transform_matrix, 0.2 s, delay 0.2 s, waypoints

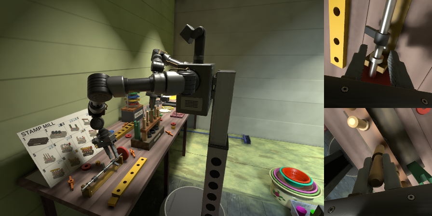R 363 -1 267, 7 20 -98, 94 -33 0, 15. L 430 375 70, -42 0 -91, 91 1 -42, 34. Base. Camera -98 996 591, 34 -89 -29, -93 -36 1
right matrix: 0.320 0.945 0.070 0.363 0.923 -0.328 0.201 -0.001 0.213 0.001 -0.977 0.267; gripper: 0.015
left matrix: -0.010 0.906 -0.423 0.430 1.000 0.009 -0.004 0.375 0.001 -0.423 -0.906 0.070; gripper: 0.034
base: 0.000 0.000 0.000

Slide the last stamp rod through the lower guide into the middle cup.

right matrix: 0.324 0.943 0.075 0.364 0.923 -0.333 0.195 -0.002 0.209 0.006 -0.978 0.210; gripper: 0.000
left matrix: -0.010 0.906 -0.423 0.423 1.000 0.010 -0.004 0.374 0.000 -0.423 -0.906 0.053
